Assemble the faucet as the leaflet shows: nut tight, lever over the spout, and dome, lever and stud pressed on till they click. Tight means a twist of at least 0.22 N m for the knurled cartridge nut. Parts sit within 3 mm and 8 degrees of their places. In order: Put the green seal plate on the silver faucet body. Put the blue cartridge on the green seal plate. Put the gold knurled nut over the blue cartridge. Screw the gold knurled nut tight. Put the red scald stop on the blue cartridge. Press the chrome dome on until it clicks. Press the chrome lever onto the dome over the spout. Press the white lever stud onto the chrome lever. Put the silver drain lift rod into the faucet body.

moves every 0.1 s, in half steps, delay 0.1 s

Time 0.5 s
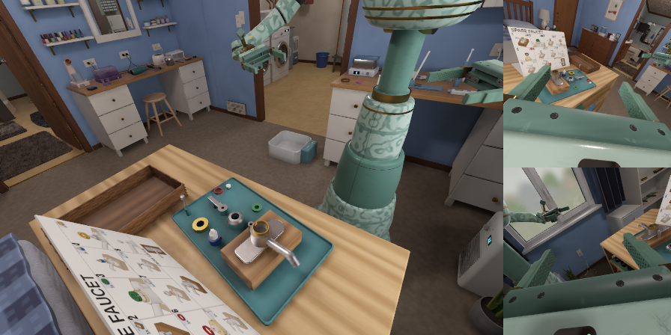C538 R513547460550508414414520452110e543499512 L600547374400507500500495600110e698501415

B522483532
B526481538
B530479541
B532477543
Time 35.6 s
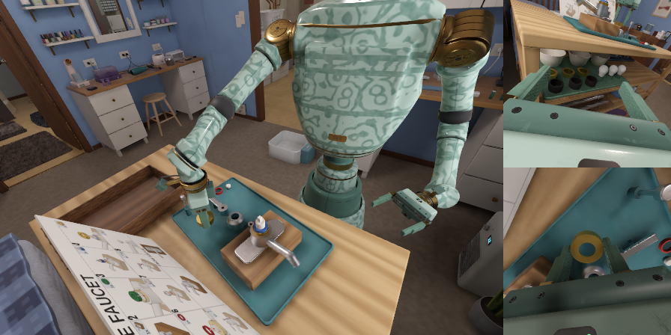C538 R457625359499600499467500595049e469573431 L594647367406507467467495594110e670595434

R564442469500446500500
R563440470500446500500
R561440471502448499500
R564442471502448499500
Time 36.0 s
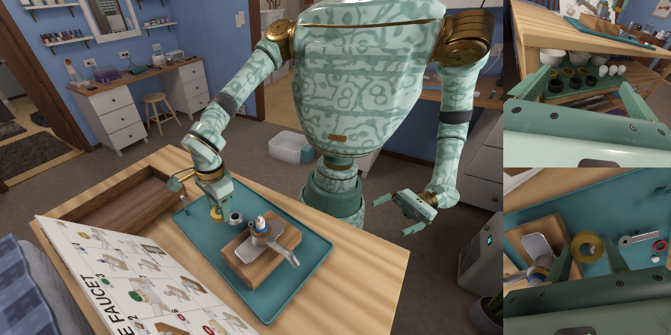C538 R471612352499600499432500573049e471569424 L594647367406507467467495594110e670595434

R563442470500448500500
R563442470499448498500
R563444470499448498500
R559452472500450500500
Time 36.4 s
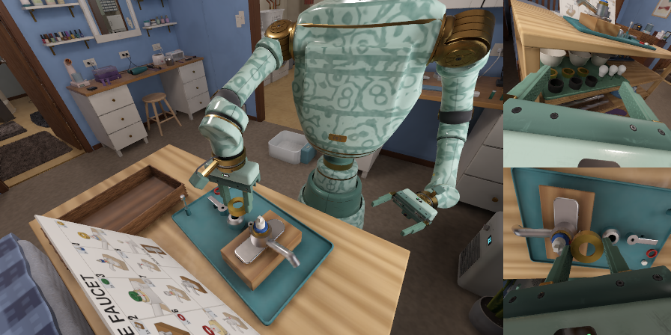C538 R485599345500600499408500540049e475563416 L594647367406507467467495594110e670595434

R552476476500456500500
R543502480500466500500
R524526489500480500500
R509538496498490501500
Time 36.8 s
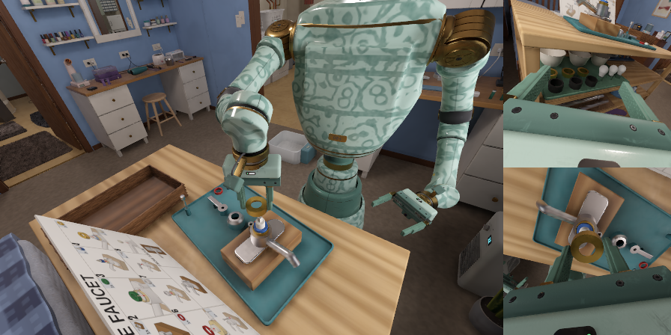C538 R495596340500600500401500511049e482560408 L594647367406507467467495594110e670595434

R503538500
R503532500
R502518499
R500506500
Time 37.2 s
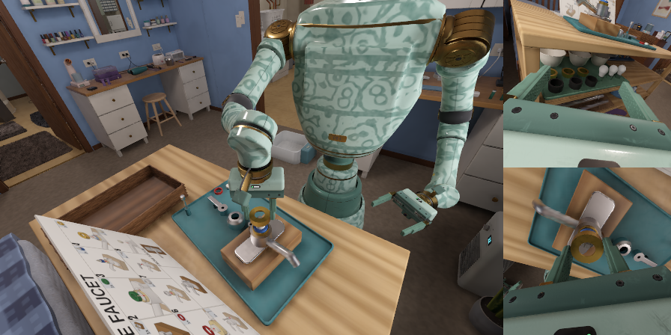C538 R496604339500600499400500508049e484565409 L594647367406507467467495594110e670595434

Re506506501
hold
hold
hold
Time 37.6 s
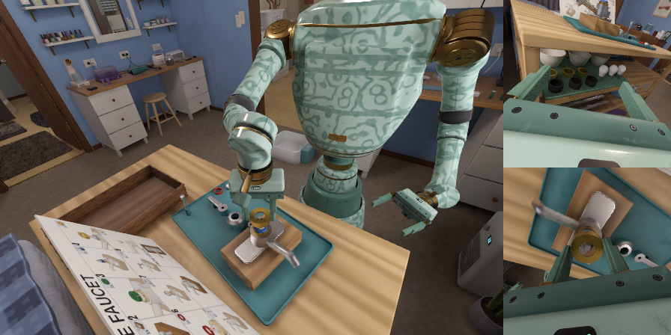C538 R496605339500600499400500508049e485566409 L594647367406507467467495594110e670595434

R498504501
R500508503
R501508502
R500506500
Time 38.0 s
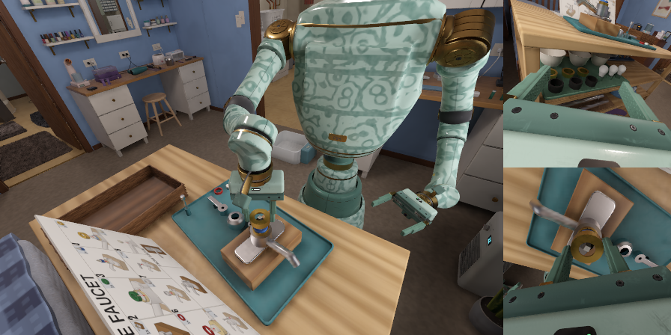C538 R496606339500600499400500508049e485567409 L594647367406507467467495594110e670595434

R500506500
R500506500
R500506500
R501508502
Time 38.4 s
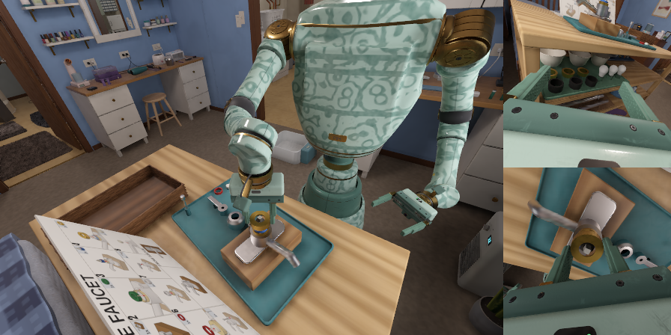C538 R496608339500600499400500509049e486568410 L594647367406507467467495594110e670595434

R501508502
R500508500
R500510500
R501510502
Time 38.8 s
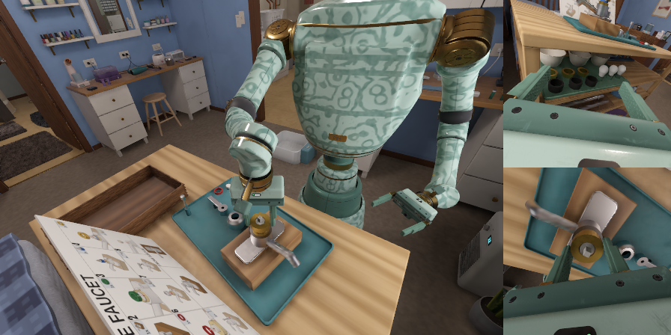C538 R496610339500600499400500508049e486568410 L594647367406507467467495594110e670595434

R501508502
R500506500
R500506500
R500506500
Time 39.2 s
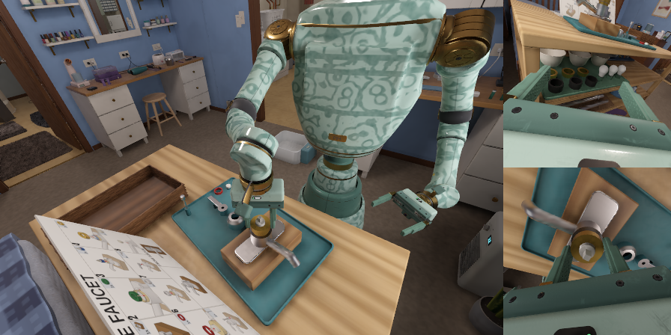C538 R496612340499600499400499508049e487569410 L594647367406507467467495594110e670595434

R500498500
hold
hold
hold
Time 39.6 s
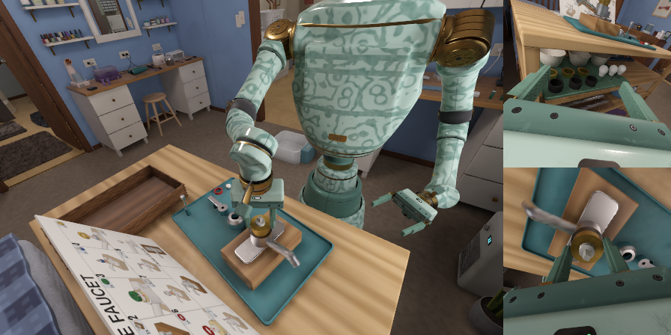C538 R496612340499600499400499508049e487570410 L594647367406507467467495594110e670595434

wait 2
R502498499500548497500
R502498499500598497500
R502500499499614498500
R502500499499614498500
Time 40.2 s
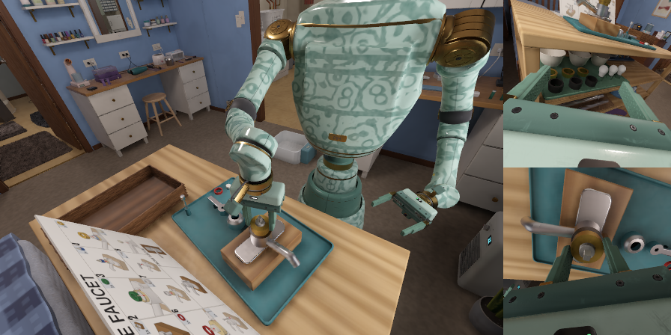C538 R496612340500600500410500543049e487569410 L594647367406507467467495594110e670595434

R502500499499614498500
R502500499499614498500
R502500499498616497500
R502500499498616497500
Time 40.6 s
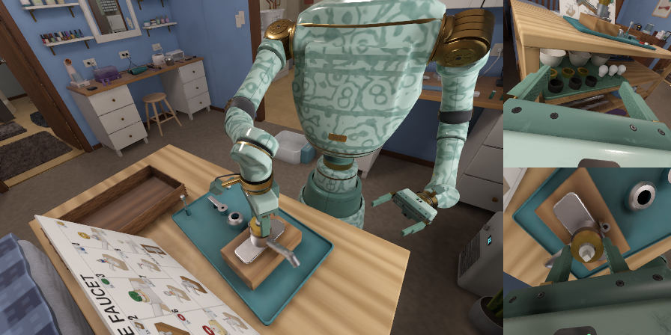C538 R496612340499600500475500597049e486568410 L594647367406507467467495594110e670595434

R502498499499614498500
R502498499499614498500e501502502
R502498499499614498500
R502498499499614498500
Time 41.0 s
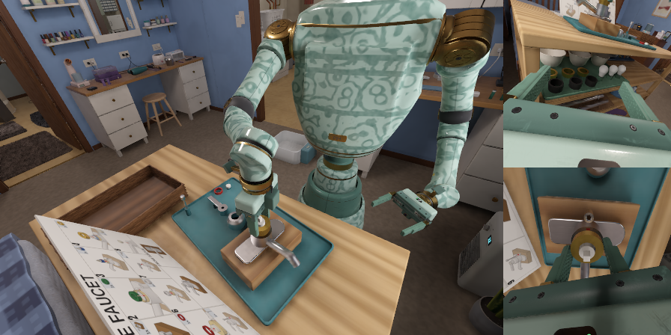C538 R496612340499600500559501581049e485568410 L594647367406507467467495594110e670595434

R502498499499616498500
R502498499499616498500
R502498499499614498500
R502498499499614498500
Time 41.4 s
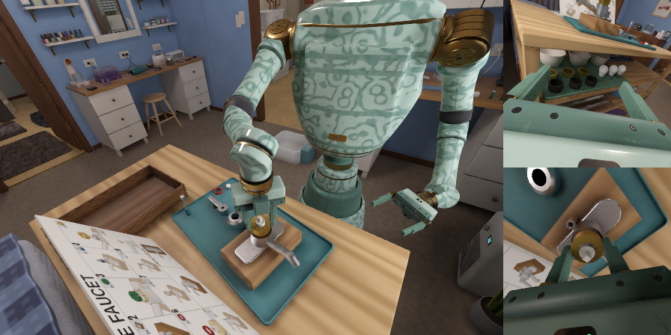C538 R496612340499600500600501507049e485567410 L594647367406507467467495594110e670595434

R502498499499616498500
R502498499499614498500
R502498499498614497500
R502498499498614497500e498502501
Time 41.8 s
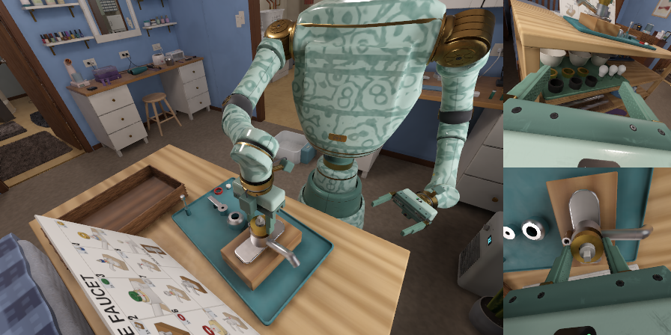C538 R496612340499600500569501428049e484566410 L594647367406507467467495594110e670595434

R502500499499614498500
R502500499499606498500
R502500499499566498500
R502500499499522498510
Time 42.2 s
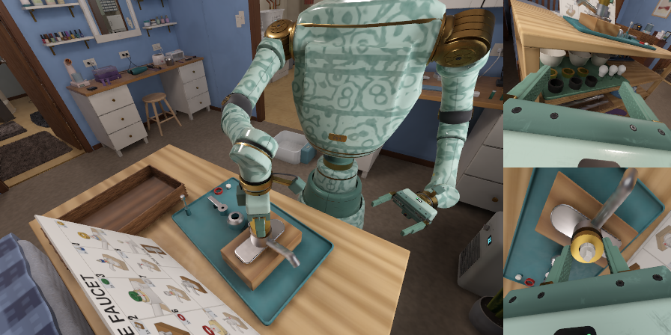C538 R496612340500600500491500400049e484565410 L594647367406507467467495594110e670595434

R502500499497504500509
R500500500498492501500
R498498501500452500500
R498498501500410500500
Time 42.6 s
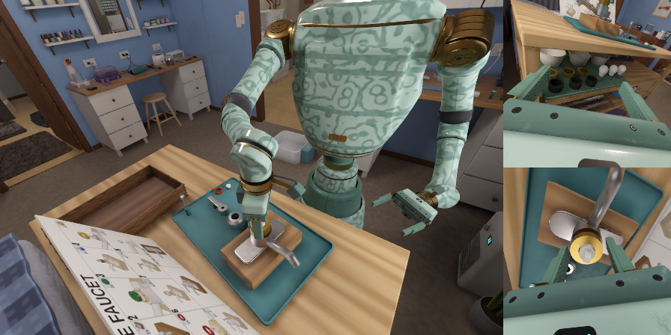C538 R496612339500600500483500401058e483566410 L594647367406507467467495594110e670595434

R501500502501390502500
R501500502500388503500
R500500500498390501500
R498500501500390500500
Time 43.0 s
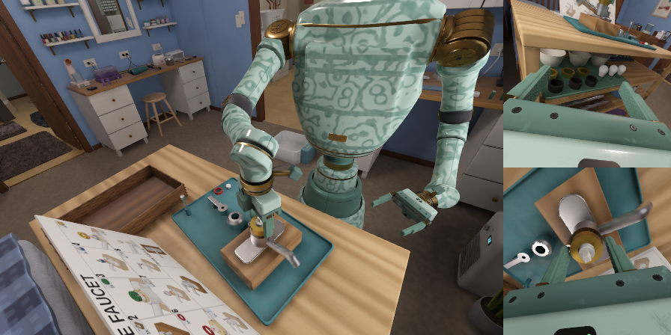C538 R496612339499600500557500418058e484566410 L594647367406507467467495594110e670595434

R498500501501388502500
R500500500501388502500
R503498500500390500500e507508500
R501498502500388500500
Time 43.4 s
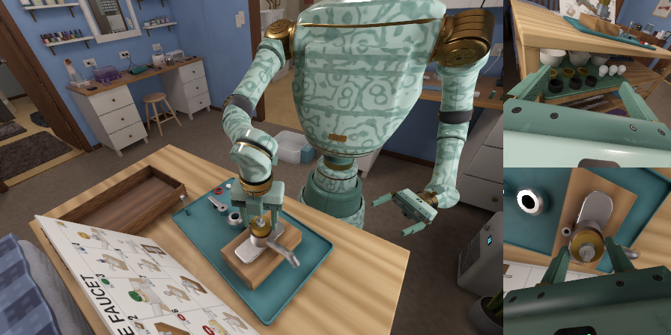C538 R496612339500600500599500489058e484567410 L594647367406507467467495594110e670595434

R500500500500388503500
R500500500500388503500
R500498500500388500500
R500498500500390500500
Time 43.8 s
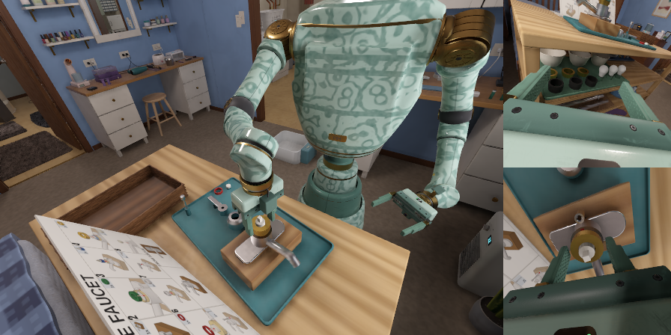C538 R496612339499600500573501569058e485568410 L594647367406507467467495594110e670595434

R500500500498390501500
R501500502498390501500
R501500502500388503500
R500500500500388503500
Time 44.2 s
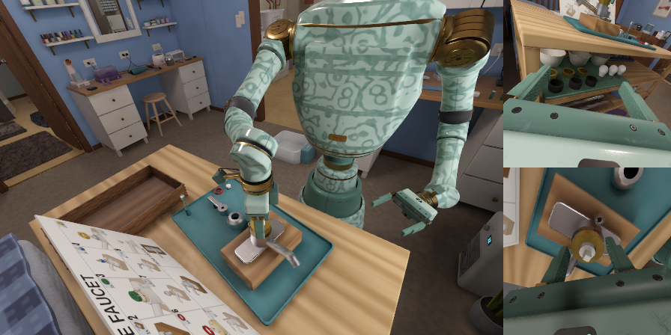C538 R496612339500600499496501600058e485568410 L594647367406507467467495594110e670595434

R500498500500390500500
R498498501500390500500
R498500501498388501500
R500500500500388503500e507506500
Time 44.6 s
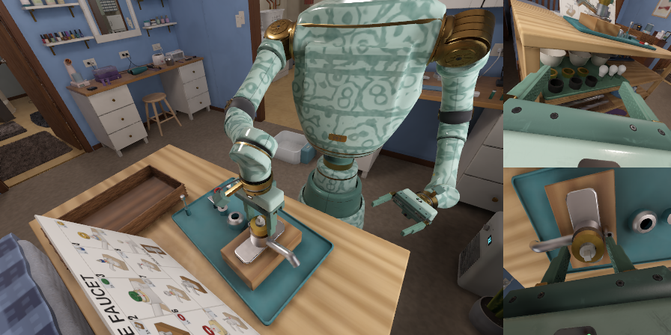C538 R496612339500600499422501562058e486569410 L594647367406507467467495594110e670595434

R500500500501390502500
R501500502500388500500
R501498502500388500500
R500498500498396501500
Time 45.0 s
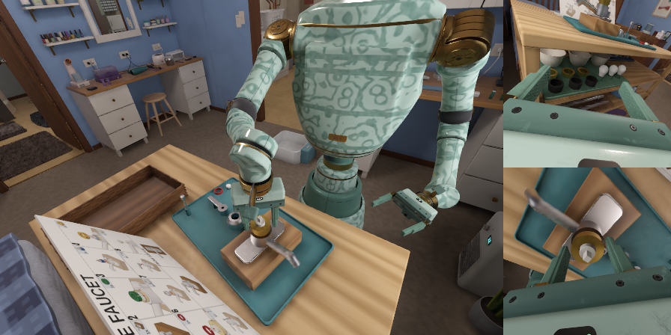C538 R496612339500600500402500481058e487569410 L594647367406507467467495594110e670595434

R500498500498436501500
R500500500500478500500
hold
hold
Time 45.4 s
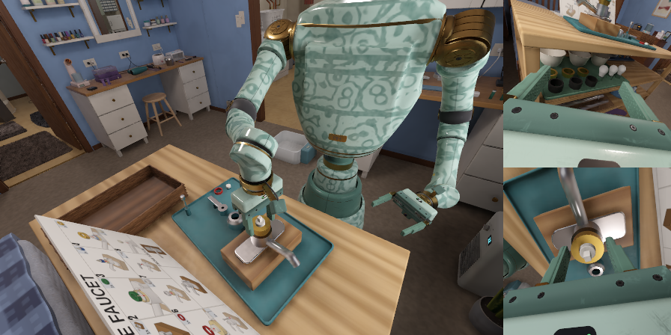C538 R496612339500600500424500435058e487569410 L594647367406507467467495594110e670595434

R501498502500502500488
hold
hold
hold
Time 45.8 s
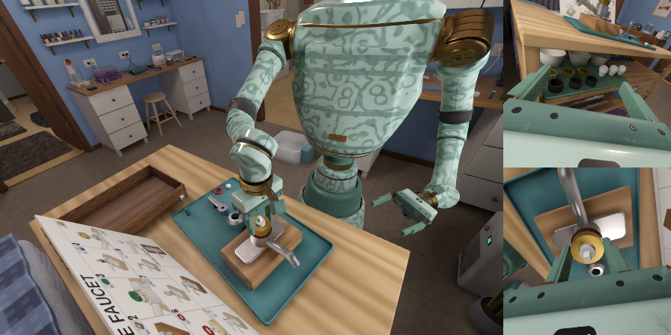C538 R496612339500600500423500436049e487569410 L594647367406507467467495594110e670595434

R500498500500508500496
R500498500500548500500
R500498500500590500500
R501498502500608500500
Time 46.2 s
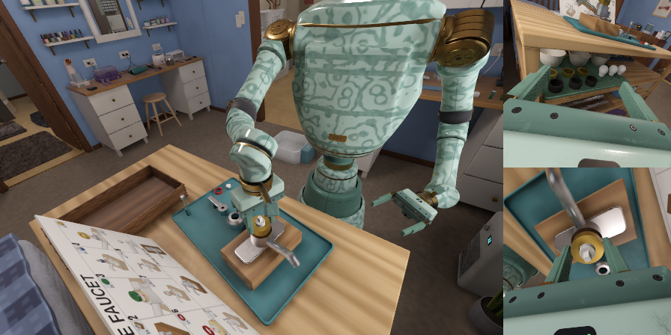C538 R496612339500600500409500458049e487569410 L594647367406507467467495594110e670595434

R501498502499612498500
R501498502499612498500e503504500
R501498502500612497500
R501498502500612497500
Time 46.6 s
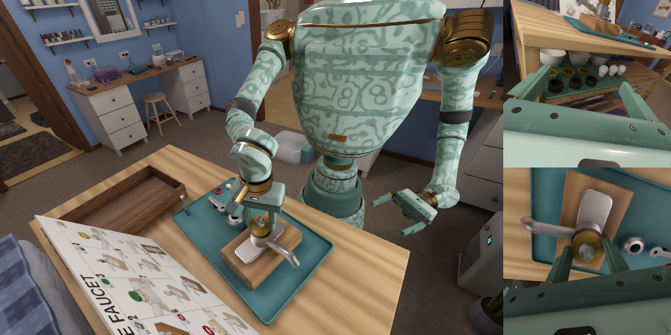C538 R496612339499600499409500541049e486569410 L594647367406507467467495594110e670595434

R503500500500610497500
R503500500499610498500
R503500500499612498500
R503500500499612498500
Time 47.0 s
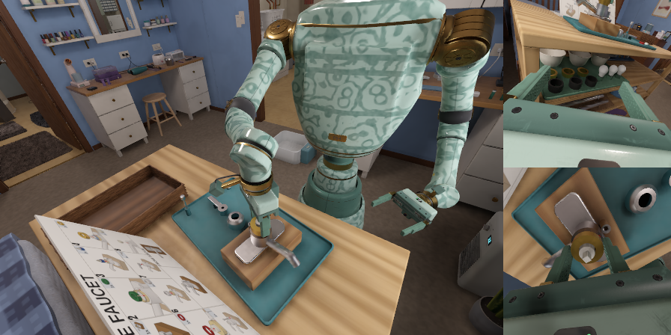C538 R496612339499600500472500596049e486569410 L594647367406507467467495594110e670595434

R503500500499612498500
R503500500499612498500
R502498499498612497500
R503498498499612498500
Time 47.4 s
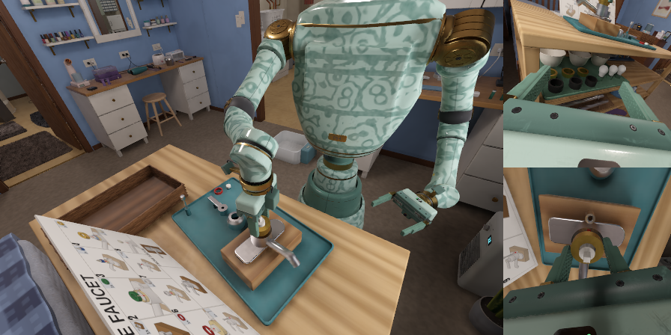C538 R496612340499600500555500584049e486568410 L594647367406507467467495594110e670595434

R503498498499612498500
R503498498499612498500e501502502
R502498499499612498500
R502498499499612498500
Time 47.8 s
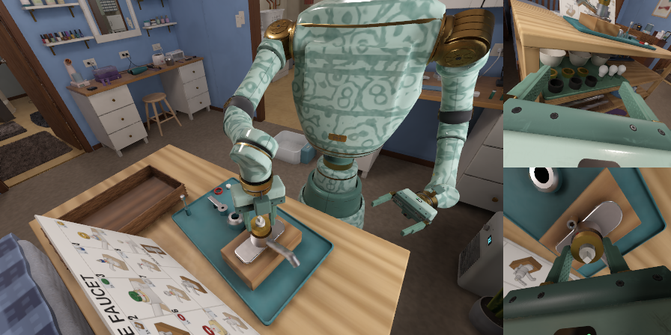C538 R496612340499600500599501513049e485568410 L594647367406507467467495594110e670595434

R500498497499612498500
R500498497499612498500
R500498497499612498500
R500498497499612498500
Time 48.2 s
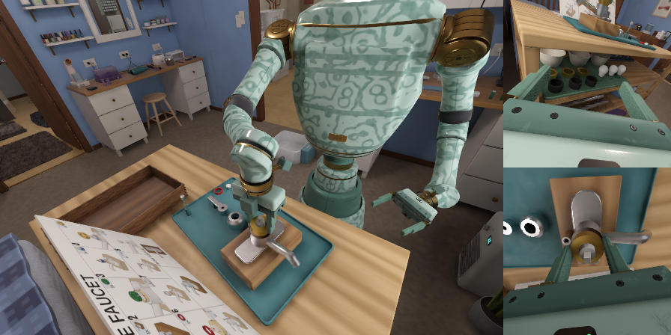C538 R496613340499600501574501433049e485567410 L594647367406507467467495594110e670595434

R500498497499612498500
R499498498497612500500e498502501
R499498498497604500500
R500498500497564500500
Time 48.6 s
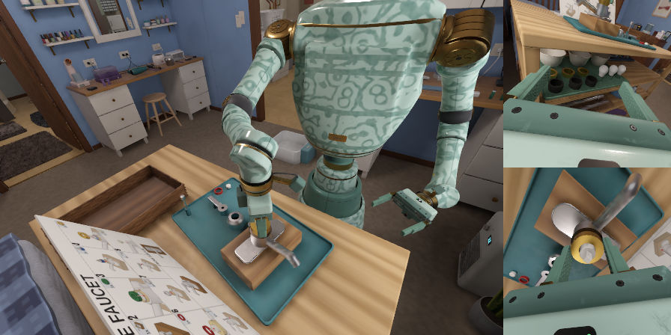C538 R496613340500600501498501400049e484566410 L594647367406507467467495594110e670595434

R500498500498522501510
R500498500498502501509
R500500500500492500500
R498500501500452500500
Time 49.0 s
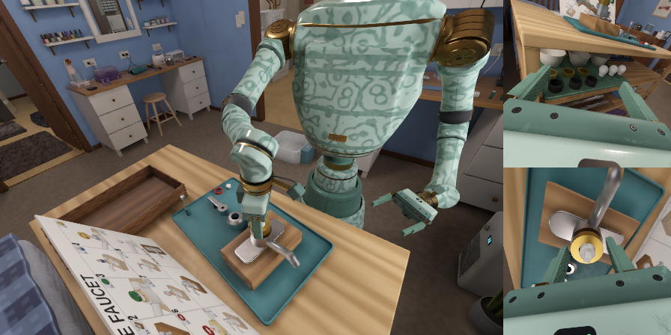C538 R496612339500600500480500402058e484566410 L594647367406507467467495594110e670595434

R500500500500408500500
R500500500500392500500
R501500502498388501500
R501498502498388501500
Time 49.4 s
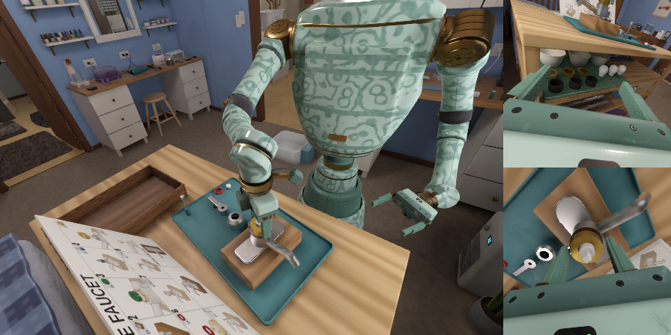C538 R496613339500600500546500411058e484566410 L594647367406507467467495594110e670595434

R498498501501390502500
R500500500501388502500
R502500499500390500500
R500500500500388500500
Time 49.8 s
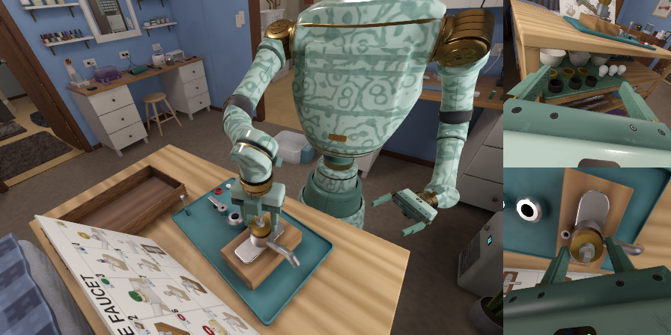C538 R496613339500600500597500477058e485567410 L594647367406507467467495594110e670595434

R500500500498388501500
R500498500498388501500
R500498500500388503500e507508500
R501500502500390503500
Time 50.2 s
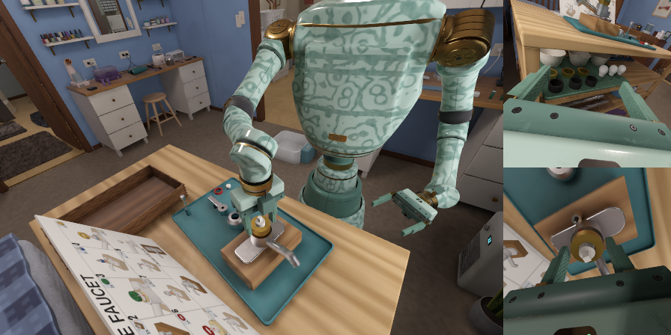C538 R496612339500600499581501559058e485568410 L594647367406507467467495594110e670595434

R501500502501388502500
R498498501501388502500
R500498500500390500500
R500500500500388500500
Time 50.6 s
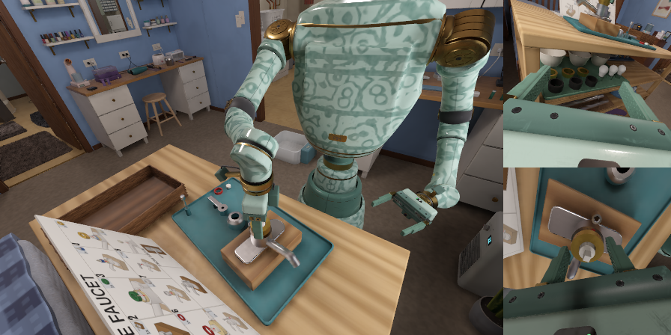C538 R496612339500600500508500600058e486568410 L594647367406507467467495594110e670595434

R500500500498388501500
R500500500498390501500
R500500503498390501500
R500500503498388501500
